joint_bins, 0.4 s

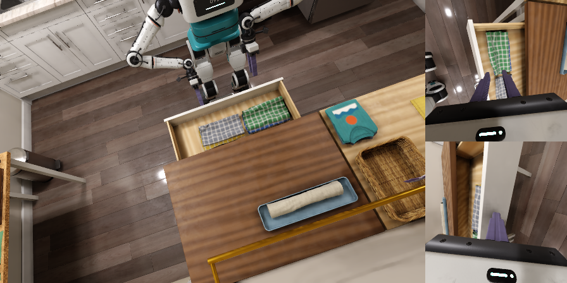R joints 35 59 -96 125 -24 -70 12, 410 -228 736, 79 0 -61, -61 0 -79, 0. L joints 103 32 -102 124 71 -81 5, 444 91 941, 43 0 -90, 90 0 43, 36. Torso joints 345. Base. Camera 1152 -217 1976, -37 -2 -93, 30 94 -14

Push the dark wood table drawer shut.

131 127 131 125 133 131 126 0 128 128 128 128 128 128 128 71 128 128 128 128
